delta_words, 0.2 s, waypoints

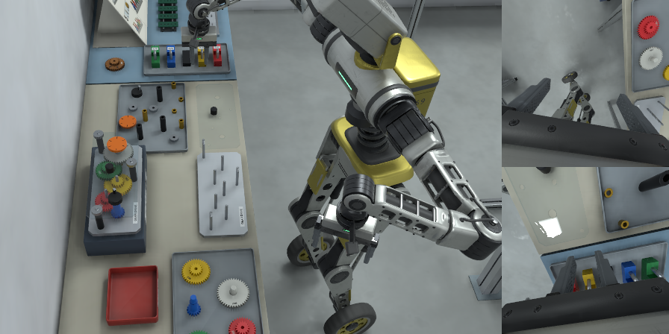R -107 1309 1587, 0 100 0, -99 0 -10, 32. L 264 1169 767, 0 100 0, -94 0 33, 110. Base. Camera 2261, 4 76 65, 100 -5 0

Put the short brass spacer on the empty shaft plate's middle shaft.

R right 0 tipaway 0 close 1 L right 0 tipaway 0 B550500500
